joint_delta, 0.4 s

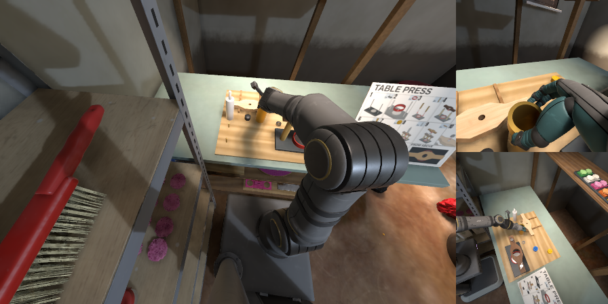R joints -17 8 -4 115 -60 24 126, 555 69 920, 44 35 -83, 62 -79 0, 49, tips 11 7 104, 18 68 105, 3 70 105. Torso joints 436. Base. Camera 8 167 1392, 51 6 -86, 12 -99 0

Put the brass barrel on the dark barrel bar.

R537392505451726586225485t502519498i499487499m500493499 B500500500
